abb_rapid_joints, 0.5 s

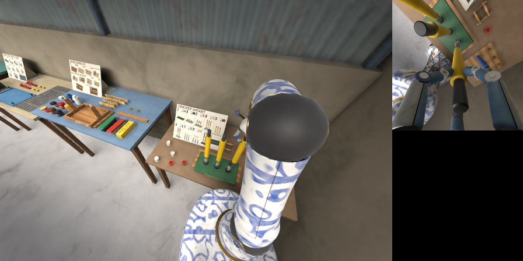R joints -40 12 -59 115 13 59 65, 420 -78 392, 0 1 -100, 1 -100 -1, 25, tips 0 -17 145, 18 11 145, -20 12 146. Torso joints 576. Base. Camera 17 152 918, 66 2 -75, 2 -100 0
MoveAbsJ [-40.3,12.3,-58.8,115.5,12.8,58.9,65.1], vmax, fine, tool0;
g_MoveTo 25.1;
Set_thumb [0.0,-16.9,145.4];
Set_index [18.0,10.8,145.5];
Set_middle [-20.5,11.8,145.6];
Set_torso [575.7];
Set_base [0.0,0.0,0.0];

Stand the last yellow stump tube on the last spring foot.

MoveAbsJ [-37.8,18.7,-55.1,116.2,18.1,54.4,63.1], vmax, fine, tool0;
g_MoveTo 10.4;
Set_thumb [0.0,2.8,134.6];
Set_index [-7.8,-2.5,129.4];
Set_middle [5.7,-3.7,129.4];
Set_base [0.1,0.1,0.0];
